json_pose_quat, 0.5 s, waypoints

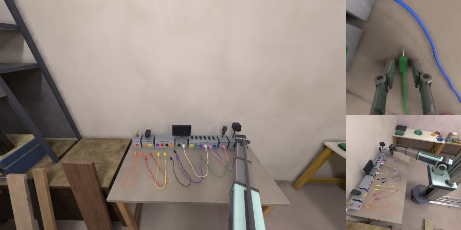R 778 -390 861, 15 -29 -94, -89 -46 0, 30. Base. Camera 45 172 1691, 86 2 -50, 2 -100 0
{"arm": {"position": [0.778, -0.390, 0.861], "rotation": [0.088, 0.842, -0.513, 0.141], "gripper": 0.030}, "base": [0.000, 0.000, 0.000]}

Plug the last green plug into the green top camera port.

{"arm": {"position": [0.778, -0.390, 0.860], "rotation": [0.084, 0.843, -0.513, 0.139], "gripper": 0.000}}
